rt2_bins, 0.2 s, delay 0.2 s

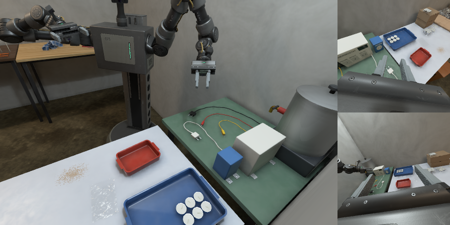R 439 -43 429, 52 85 -7, 84 -53 -10, 110. L 409 547 270, 82 10 -57, 4 -99 -10, 35. Base. Camera 1118 541 604, -80 -16 -58, -23 97 5

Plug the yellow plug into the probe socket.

0 128 128 128 128 128 128 0 123 150 100 123 132 135 173 128 128 128
